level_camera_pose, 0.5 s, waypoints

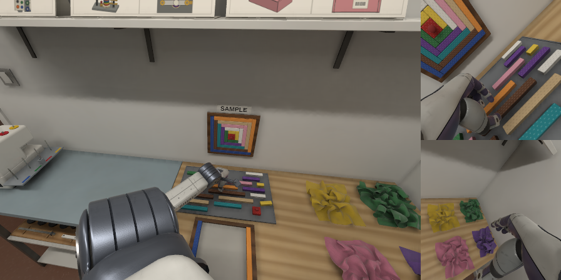R 448 217 224, 0 100 0, 86 0 52, 96, tips 15 -12 123, 21 106 124, 4 106 125, -13 107 122, -28 104 102. L 60 679 569, 6 100 6, -38 8 -92, 13, tips 15 -28 124, 15 -67 125, 6 -43 74, -10 -40 66, -21 -39 60. Base. Camera 739, 0 58 81, 100 0 0
R612554306500600500586500552096t500500500i500500500m500500500r500500500l500500500 L515670392506600506462508408013t500500500i500500500m500500500r500500500l500500500 B500500500

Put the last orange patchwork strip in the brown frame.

L512674402501600505486505401012t500499500i500501500r500500499l500500501
